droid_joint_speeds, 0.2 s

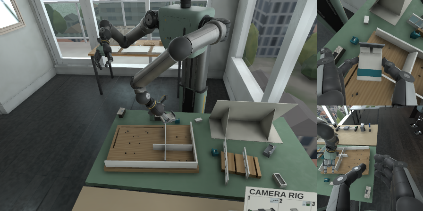R joints 8 54 17 129 -74 -4 168, 521 -250 418, 61 60 -52, 70 -71 0, 19, tips 0 -19 145, 23 18 147, 0 18 147, -23 17 147. L joints 93 4 -135 81 -72 38 43, 400 149 149, -55 26 -80, 42 91 1, 50, tips 0 35 145, 23 -94 136, 0 -33 146, -23 -102 129. Torso joints 931. Base. Camera 1057 698 868, -59 -55 -59, -67 74 -3

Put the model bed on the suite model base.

[0.03, 0.01, -0.01, 0.00, -0.01, 0.01, 0.02, 0.85, 0.000, 0.000, 0.000, 0.000, 0.000, 0.000, 0.000, 0.000, 0.000, 0.000, 0.000, 0.000, 0.07, 0.06, -0.21, 0.29, 0.02, -0.35, -0.50, 0.72, 0.000, 0.000, 0.000, 0.000, 0.000, 0.000, 0.000, 0.000, 0.000, 0.000, 0.000, 0.000, -0.007, 0.000, 0.000, 0.00]
